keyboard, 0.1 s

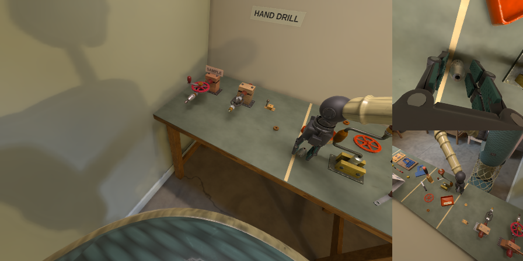R 456 579 418, 0 100 0, 83 0 -56, 44. Base. Camera 1389, 0 73 68, 100 0 0

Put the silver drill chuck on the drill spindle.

> a1 x40
